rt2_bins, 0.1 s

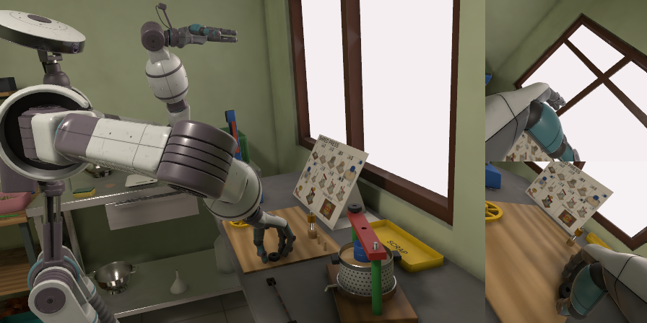R 563 -244 29, 1 0 -100, 99 14 1, 48, tips 21 24 153, 33 92 155, 9 93 155. L 611 95 720, 71 -68 -17, -69 -72 3, 119, tips 21 14 152, 30 -130 154, 6 -130 154. Base. Camera 109 -1245 631, 35 90 -26, 92 -38 -11

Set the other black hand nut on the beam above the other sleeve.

0 128 128 128 128 128 128 152 128 128 128 128 128 128 128 128 128 128 128 128 128 128 128 0 128 128 128 128 128 128 128 128 128 128 128 128
